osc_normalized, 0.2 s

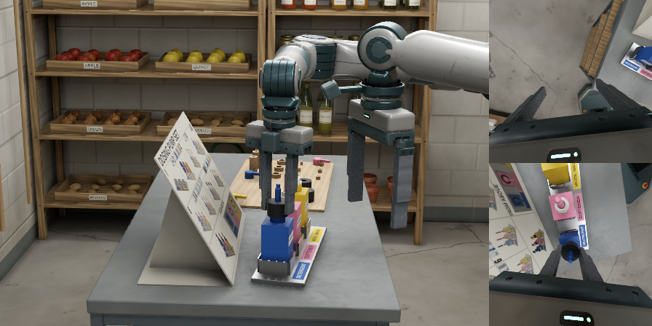R 698 -31 149, 0 0 -100, -61 80 0, 42. L 674 312 254, 0 0 -100, 0 -100 0, 128. Base. Camera 1323 1401 679, -35 -90 -27, -93 36 0

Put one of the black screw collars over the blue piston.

[0.001, -0.001, -0.002, -0.004, 0.012, -0.661, 0.49, 0.000, 0.000, 0.000, 0.000, 0.000, 0.000, -1.00, 0.000, 0.000, 0.000]
